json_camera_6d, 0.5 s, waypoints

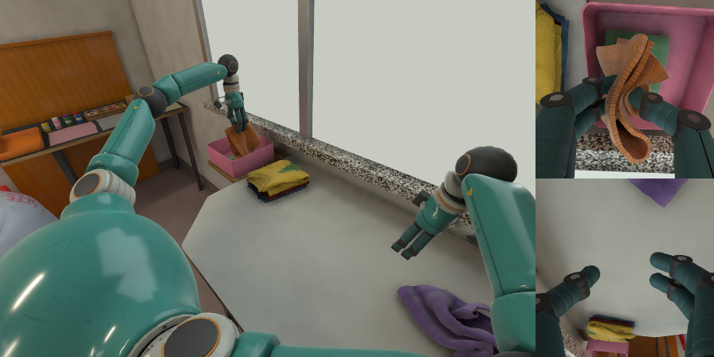R 310 133 590, -9 62 78, -69 53 -50, 49, tips 0 -33 145, 12 32 146, -12 33 146. L -118 -198 1061, 9 82 56, -64 -39 67, 5, tips 0 11 144, 12 -10 146, -12 -13 145. Base. Camera 598, -8 -83 -56
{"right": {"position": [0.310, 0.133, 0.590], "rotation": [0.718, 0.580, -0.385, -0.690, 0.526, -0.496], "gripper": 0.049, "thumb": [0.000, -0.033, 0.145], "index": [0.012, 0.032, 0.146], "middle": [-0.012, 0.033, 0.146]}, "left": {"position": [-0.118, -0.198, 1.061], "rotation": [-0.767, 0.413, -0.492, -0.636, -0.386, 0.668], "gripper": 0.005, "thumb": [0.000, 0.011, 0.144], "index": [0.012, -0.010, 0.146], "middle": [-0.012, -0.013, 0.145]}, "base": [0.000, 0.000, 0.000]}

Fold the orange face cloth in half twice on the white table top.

{"right": {"position": [0.310, 0.133, 0.590], "rotation": [0.719, 0.580, -0.385, -0.690, 0.526, -0.496], "gripper": 0.049, "thumb": [0.000, -0.033, 0.145], "index": [0.012, 0.032, 0.146], "middle": [-0.012, 0.033, 0.147]}, "left": {"position": [-0.133, -0.193, 1.083], "rotation": [-0.765, 0.414, -0.493, -0.638, -0.386, 0.666], "gripper": 0.000, "thumb": [0.000, 0.002, 0.140], "index": [0.012, -0.004, 0.143], "middle": [-0.012, -0.007, 0.143]}, "base": [0.000, 0.000, 0.000]}
